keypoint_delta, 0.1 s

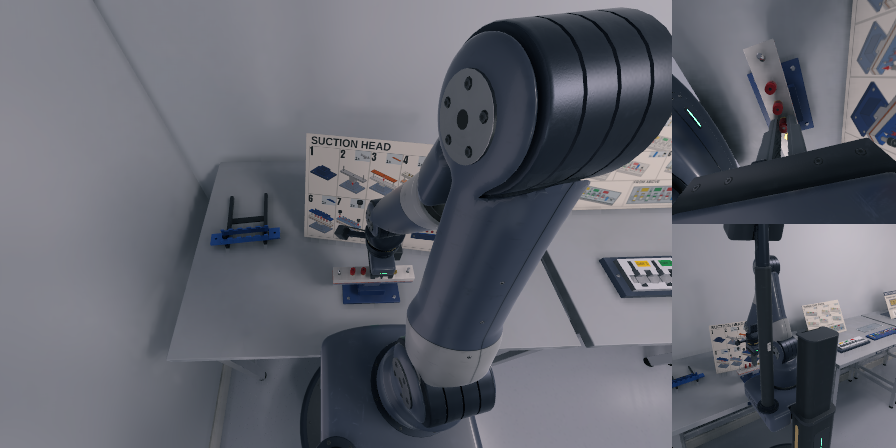R 94 641 299, -1 100 1, -3 -1 100, 12. Base. Head -2 56. Camera 744, 0 83 56, 100 0 0

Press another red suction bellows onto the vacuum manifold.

R500501499501501485500500515 B500500500
